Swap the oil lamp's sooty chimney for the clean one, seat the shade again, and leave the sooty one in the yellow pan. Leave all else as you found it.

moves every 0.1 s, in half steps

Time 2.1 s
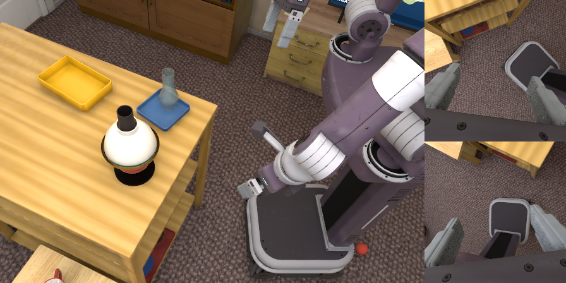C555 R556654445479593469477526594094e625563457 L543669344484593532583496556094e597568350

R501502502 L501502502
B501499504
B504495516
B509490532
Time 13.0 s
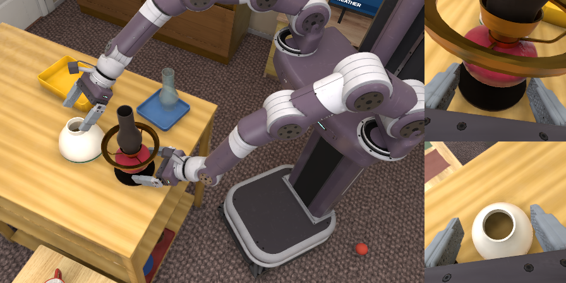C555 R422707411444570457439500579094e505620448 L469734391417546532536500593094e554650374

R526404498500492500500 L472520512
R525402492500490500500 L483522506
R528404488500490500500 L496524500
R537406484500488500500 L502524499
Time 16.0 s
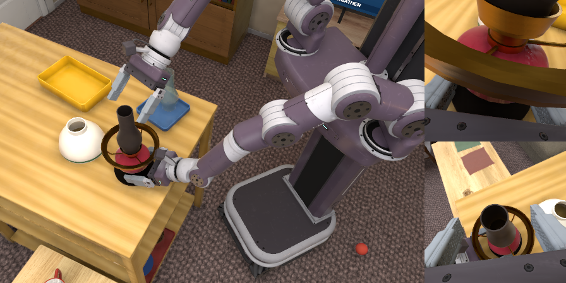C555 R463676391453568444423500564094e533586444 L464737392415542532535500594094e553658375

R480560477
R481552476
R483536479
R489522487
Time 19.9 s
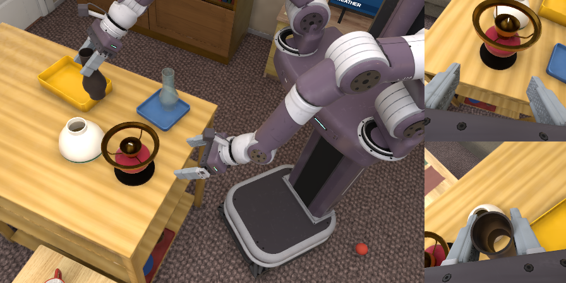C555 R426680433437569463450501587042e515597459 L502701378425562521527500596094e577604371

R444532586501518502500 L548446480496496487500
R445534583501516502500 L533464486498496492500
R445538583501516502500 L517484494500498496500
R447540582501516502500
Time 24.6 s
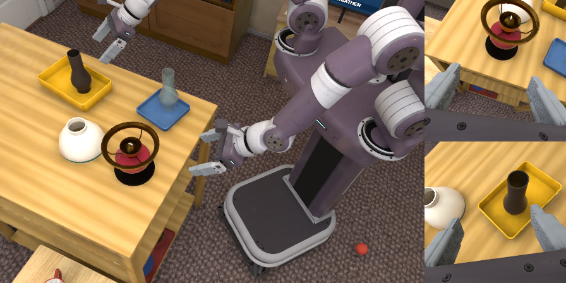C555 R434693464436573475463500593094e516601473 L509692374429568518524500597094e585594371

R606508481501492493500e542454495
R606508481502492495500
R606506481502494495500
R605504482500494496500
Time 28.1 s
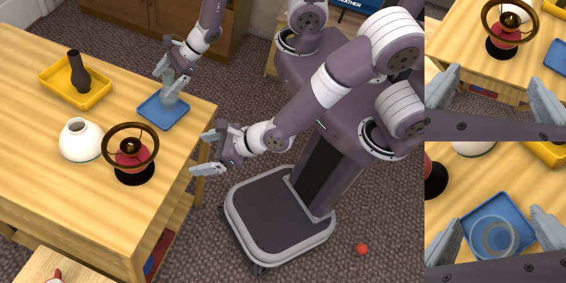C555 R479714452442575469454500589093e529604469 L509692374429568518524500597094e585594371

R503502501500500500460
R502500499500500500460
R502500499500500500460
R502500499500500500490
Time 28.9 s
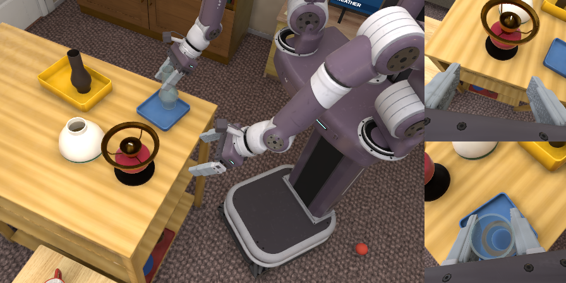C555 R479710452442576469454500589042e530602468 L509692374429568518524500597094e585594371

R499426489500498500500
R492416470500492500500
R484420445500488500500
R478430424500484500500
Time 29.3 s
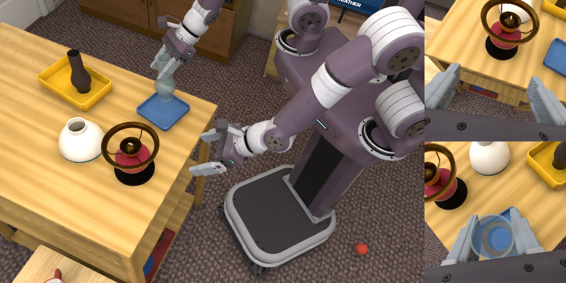C555 R477692443444576466448500586042e538588464 L509692374429568518524500597094e585594371

R475440414500480500500
R473446409498480501500
R473448406498480501500
R473452404498480501500
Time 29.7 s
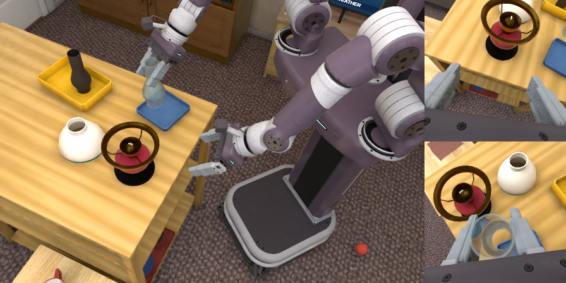C555 R471680423450576459436500577042e539582456 L509692374429568518524500597094e585594371

R471462401498482501500
R470474399498484501500
R471484396498484501500
R472490398498486501500
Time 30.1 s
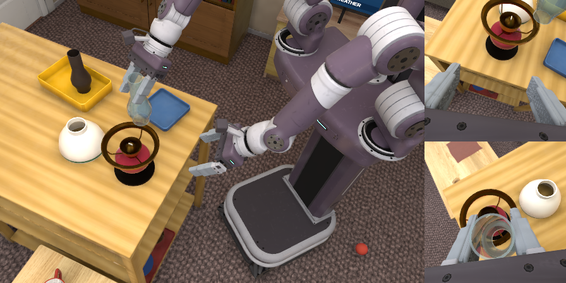C555 R464675401455576453428500569042e535581447 L509692374429568517524500597094e585594371

R472496407498488501500
R480504427498490501500
R489516454498492501500
R496518478
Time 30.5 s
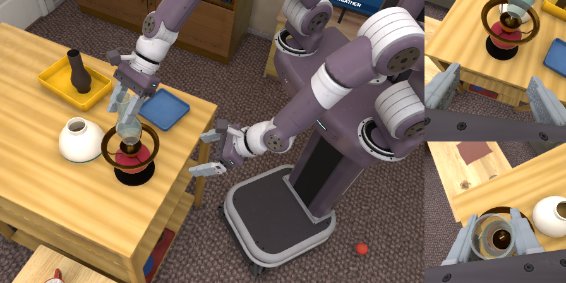C555 R460677387458576449423500564042e529586440 L509692374429568518524500597094e585594371

hold
hold
hold
hold
hold
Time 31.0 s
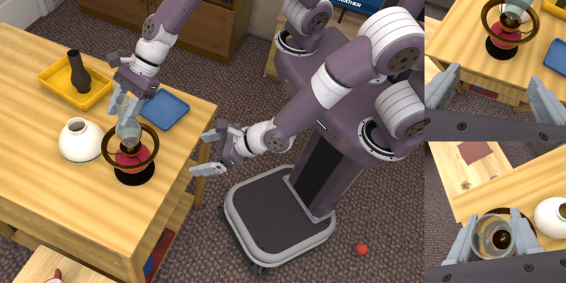C555 R460677386458575449423501564042e529587439 L509692374429568518524500597094e585594371

R500518500
R500532500
R503534501
R504528503501500502500
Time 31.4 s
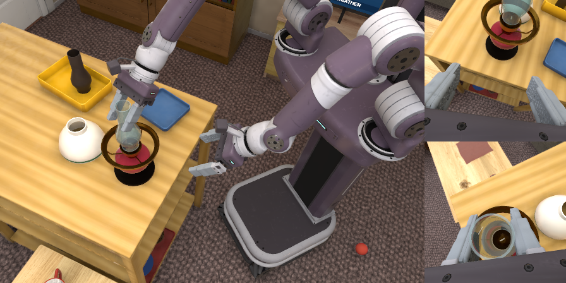C555 R459683386458575449423501564042e527590438 L509692374429568518524500597094e585594371

R504526503
R504522500
R504522500
R503520501
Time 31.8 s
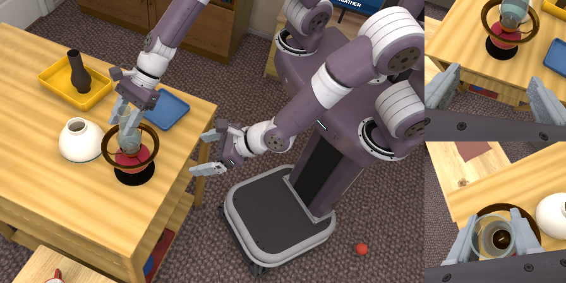C555 R459687386458575449423500564042e525593437 L509692374429568518524500597094e585594371

R503514501
hold
hold
R503508501
R503506501499500498520
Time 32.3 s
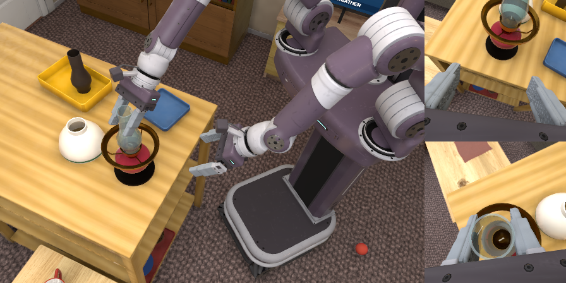C555 R460687386458575449423499564042e525594437 L509692374429568518524500597094e585594371

R503504501
R503504501
hold
R504496503500500500532
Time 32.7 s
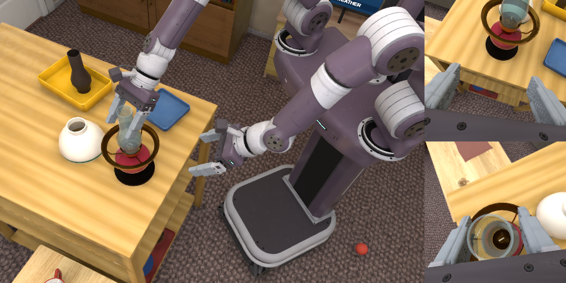C555 R459688386458575449423500564062e525594437 L509692374429568518524500597094e585594371

R507482505
R512466510
R517442516
R518424522
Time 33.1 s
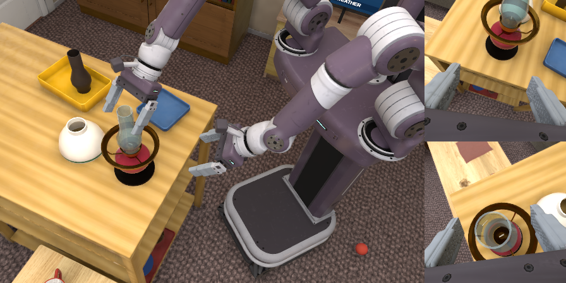C555 R461680389458575449423500564094e529587440 L509692374429568518524500597094e585594371

R509432527500502500500
R491448531
R460472540500504500500
R433492549498508501500
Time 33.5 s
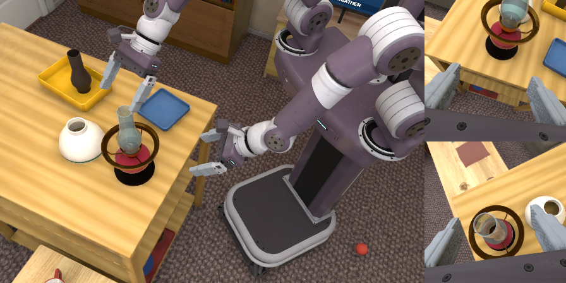C555 R458667396457575450424500565094e532581445 L509692374429568518524500597094e585594371

R418506554497510504500
R413514559497512504500
R418534556497512504500
R428558549498512505500
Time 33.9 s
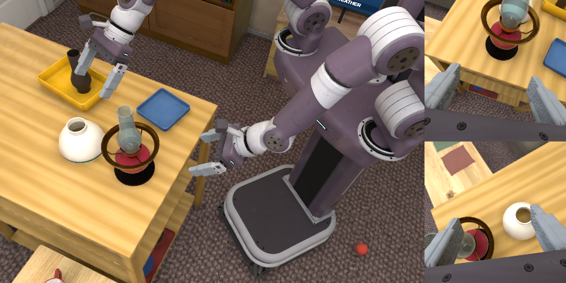C555 R439671407452574452430501571094e521589449 L509692374429568518524500597094e585594371

R446582536498512505500
R461598524497512504500
R473600518497512504500
R482594513498510505500
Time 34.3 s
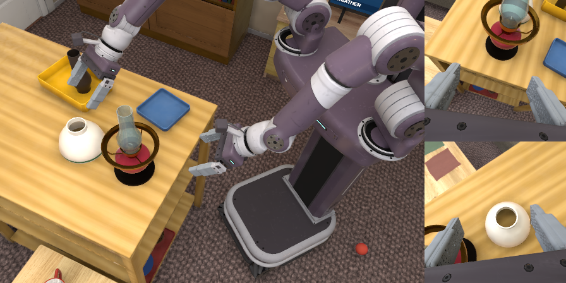C555 R429691414447572455436501577094e511605451 L509692374429568518524500597094e585594371

R487572511500508504500
R492550506499506503500
R499526503
hold
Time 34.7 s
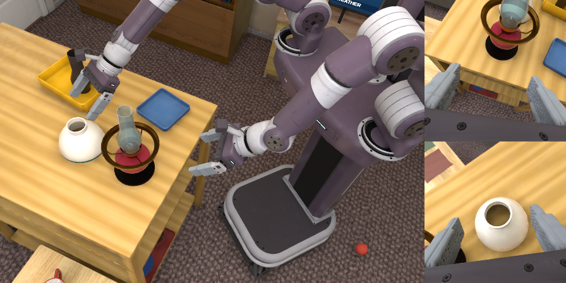C555 R426702415444571456439501579094e507614450 L509692374429568518524500597094e585594371

R504502500
hold
R502502499
hold
R498508496
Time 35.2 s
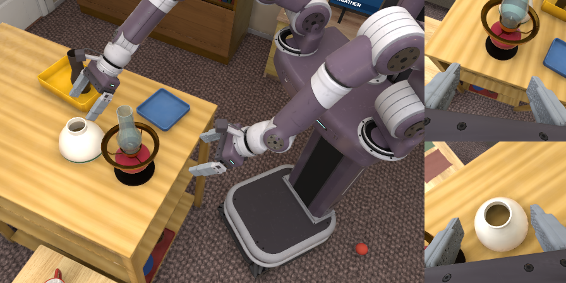C555 R426703415444571457439501579094e507614450 L509692374429568518524500597094e585594371

R494522492
R486542485
R475560477
R472560476
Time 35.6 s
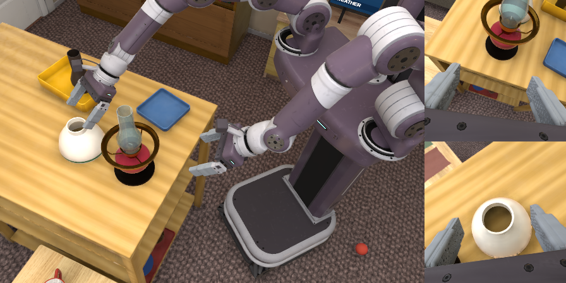C555 R422711412444571457439501579094e504623448 L509692374429568518524500597094e585594371

R477546480
R485526487
R495510494
hold
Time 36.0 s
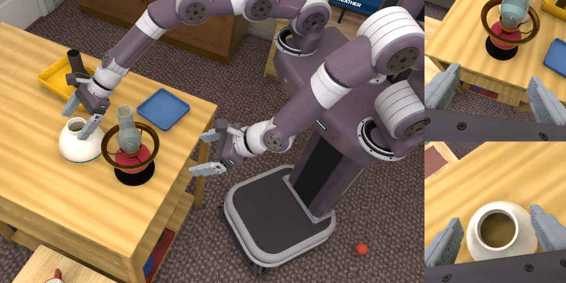C555 R418718409444571457439501579094e502632447 L509692374429568518524500597094e585594371

hold
hold
R503500501500500500460
R503500501500500500460
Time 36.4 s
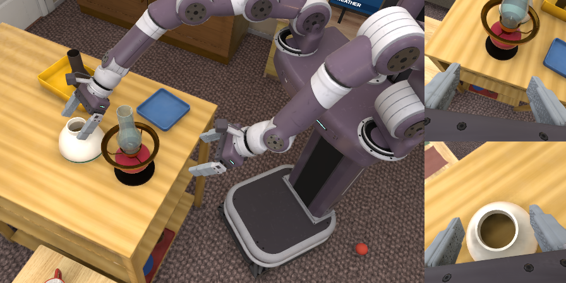C555 R418718409444571457439501579076e502632447 L509692374429568518524500597094e585594371

R504500500500500500460
R504500498501500502488
hold
R503500501500500500500
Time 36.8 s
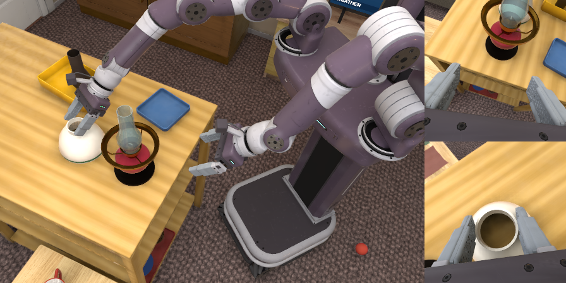C555 R418718409444571457439500579056e502632446 L509692374429568518524500597094e585594371

R503492501
R502474499500500500490
R502444499
R504418500
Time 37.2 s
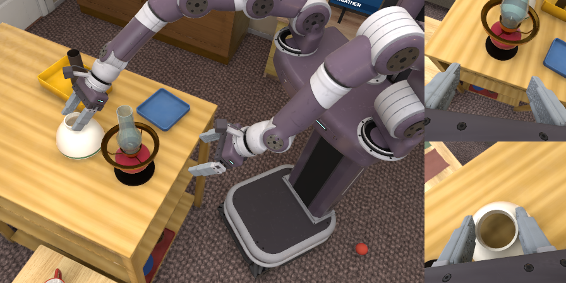C555 R418710409444571457439501579056e502627447 L509692374429568518524500597094e585594371

R504402500
R504392498
R504390500
R504390500
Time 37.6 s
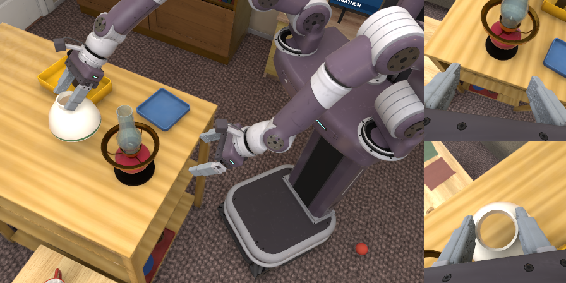C555 R419686409444571457439501579056e507610448 L509692374429568518524500597094e585594371

R510390497
R520390490501498502500
R529392486501496502500
R536396482500496500500
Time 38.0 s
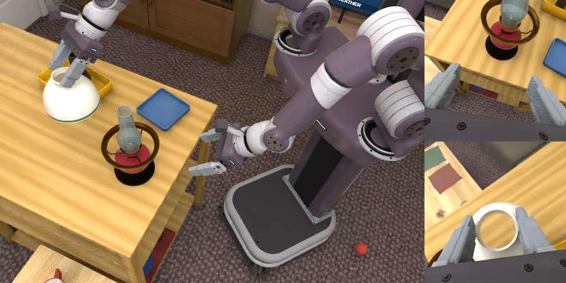C555 R423663407445571456438500578056e515596448 L509692374429568518524500597094e585594371

R544400480500494500500
R553406476500494500500
R567422469500492500500
R585448460500488500500
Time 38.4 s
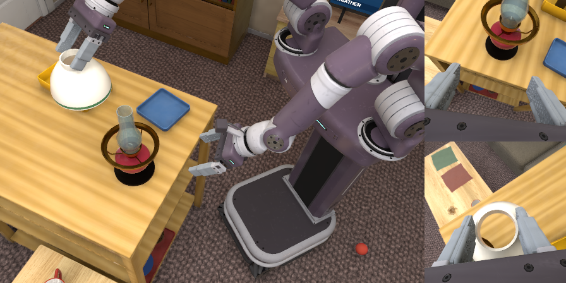C555 R436645401447571453434500575056e527583448 L509692374429568518524500597094e585594371

R596470455498486501500
R601486452500486500500
R596498455500486500500
R580506463499488498500
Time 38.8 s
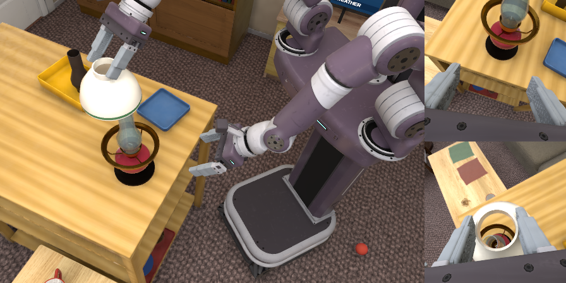C555 R456642392451570448427500568056e541574447 L509692374429568518524500597094e585594371

R556514474499492498500
R531526487500494500500
R513524496
R506514499
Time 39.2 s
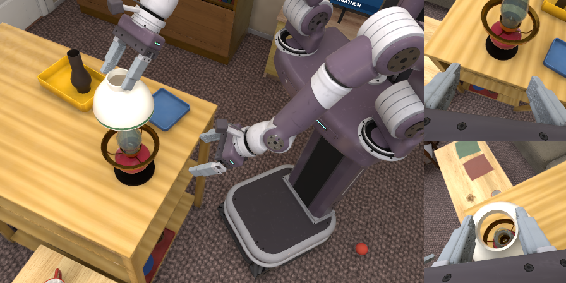C555 R462646389453571447425500566056e544573446 L509692374429568518524500597094e585594371

hold
hold
hold
hold
R503518501
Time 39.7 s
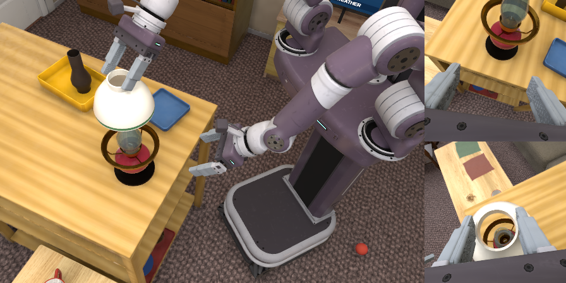C555 R462646389453571447425500566056e544573446 L509692374429568518524500597094e585594371

R503540501
R502566499
R503582501
R503584501e463530485
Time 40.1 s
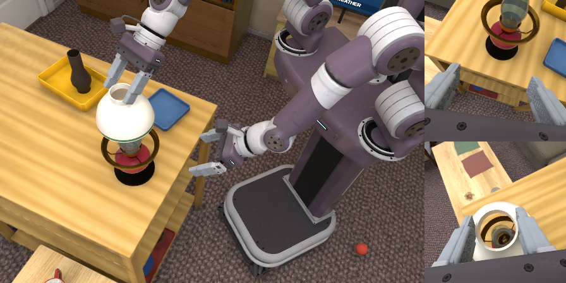C555 R462660388453571447425500566056e538578444 L509692374429568518524500597094e585594371

R504578503e464530486
R506570504e470528488
R505560502e474526488
R505554502
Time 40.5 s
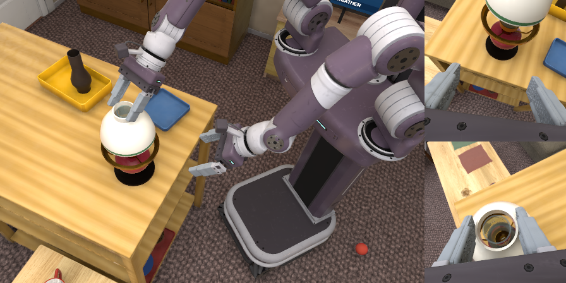C555 R461675389454571447425500566056e531584441 L509692374429568518524500597094e585594371

R505552502
R504546500
R504538500
R504528500
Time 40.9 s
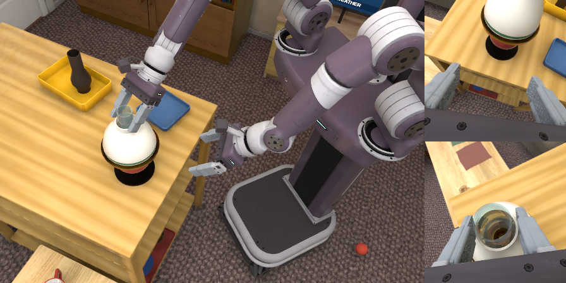C555 R462685389454571447425500566056e527590439 L509692374429568518524500597094e585594371

R503520501
R503510501
R504506503
hold
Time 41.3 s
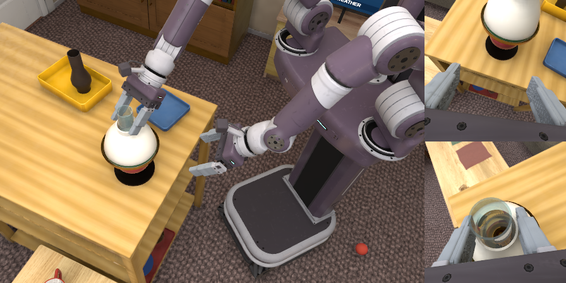C555 R462687389454571446425501566056e526592438 L509692374429568518524500597094e585594371

R503506501
R503506501501500502520
hold
hold
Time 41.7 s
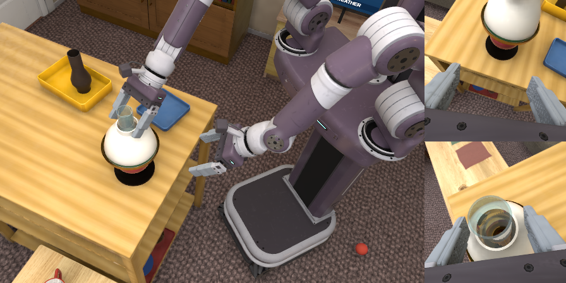C555 R462688389454571447425500566076e525592438 L509692374429568518524500597094e585594371

hold
R504500500500500500518
R510492506
R513482513
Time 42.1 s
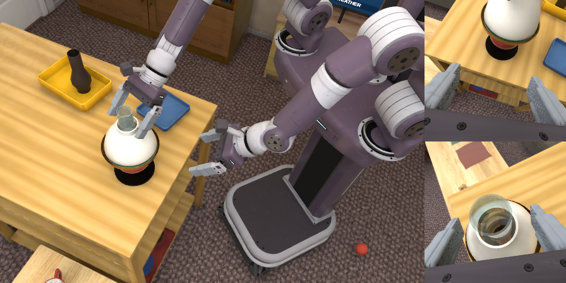C555 R463687390454571447425500566094e526591439 L509692374429568518524500597094e585594371

R523466524
R532454533
R537444539
R540440540
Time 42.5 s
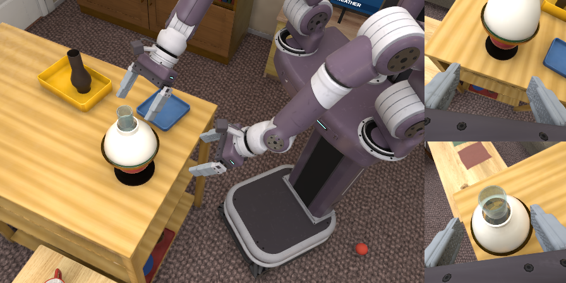C555 R469675397453570446425500566094e534582444 L509692374429568518524500597094e585594371

R537442539
R533450535
R526464525
R519478515
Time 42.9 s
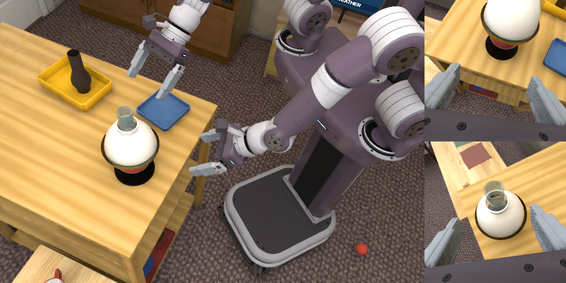C555 R475665404453570447425500566094e544574451 L509692374429568518524500597094e585594371

R509490509
hold
R503502501
hold
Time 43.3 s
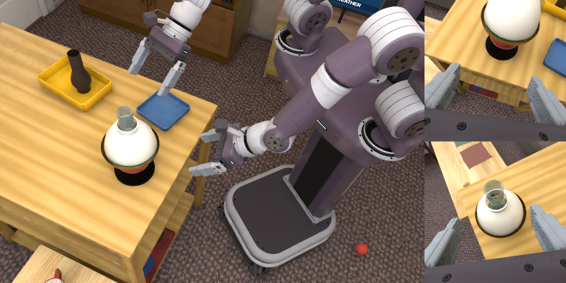C555 R476664405453571447425500566094e546572451 L509692374429568518524500597094e585594371

hold
hold
hold
hold
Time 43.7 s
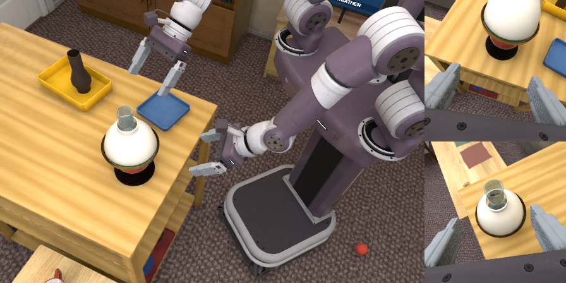C555 R476664405453571447425500566094e546572451 L509692374429568518524500597094e585594371

hold
hold
hold
hold
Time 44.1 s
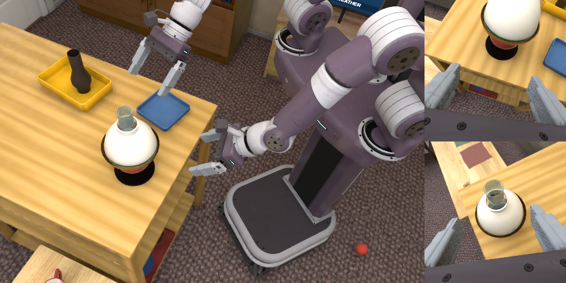C555 R476664405453571447425500566094e546572451 L509692374429568518524500597094e585594371

done
